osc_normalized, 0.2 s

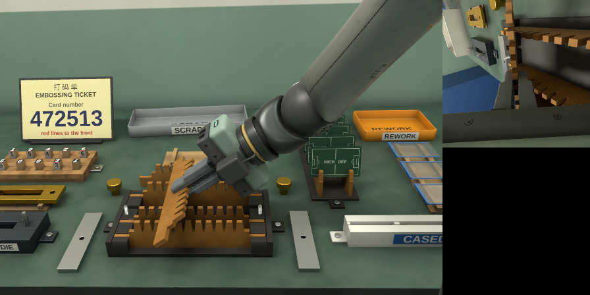R 355 353 875, 0 82 -57, 1 -57 -82, 6. Camera -205 260 1239, 88 5 -47, 4 -100 -3

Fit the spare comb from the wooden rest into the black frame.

[0.002, -0.005, 0.070, -0.040, 0.002, 0.041, 1.00]
